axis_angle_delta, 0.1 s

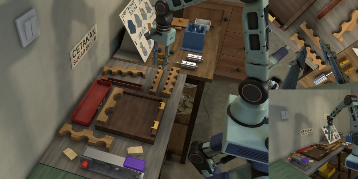R 433 -168 143, -1 0 -100, 90 -43 -1, 43. Base. Camera 250 875 881, 21 -73 -65, -95 -30 3

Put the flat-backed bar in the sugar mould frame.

position: 0.8 -0.7 -4.3; rotation: -0.01 -0.02 1.00 20.0; gripper: 4.0
base: 0.0 0.0 0.0
